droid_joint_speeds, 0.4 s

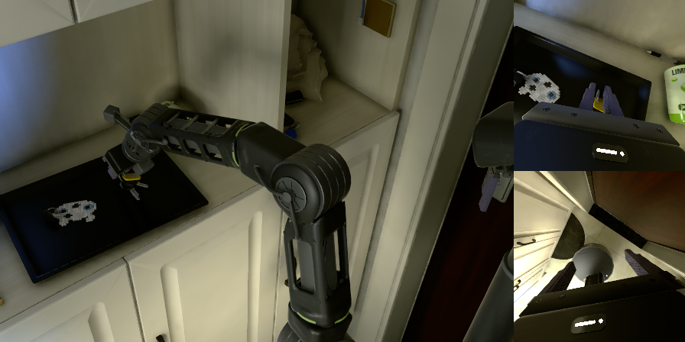R joints -90 21 -90 102 1 78 -1, 434 -198 1148, 0 0 -100, 0 -100 0, 110. L joints -53 22 -111 99 18 35 -11, 433 640 1157, 39 48 -79, 78 -63 0, 20. Torso joints 588. Camera -447 264 1985, 74 7 -67, 11 -99 2

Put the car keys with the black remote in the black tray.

[-0.01, 0.00, -0.01, 0.00, 0.00, 0.00, 0.00, 0.00, -0.23, 0.05, -0.24, 0.08, 0.06, -0.02, -0.05, 0.82, 0.000]
